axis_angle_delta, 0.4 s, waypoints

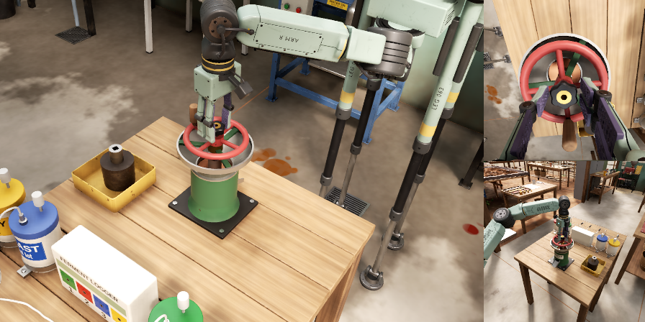R 792 -169 250, 0 0 -100, 99 -13 -1, 47. Base. Camera 1479 342 902, -63 -41 -66, -58 81 6

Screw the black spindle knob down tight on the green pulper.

position: 0.0 0.0 0.0; rotation: 0.00 0.00 -1.00 7.5; gripper: 0.7
base: 0.0 0.0 0.0
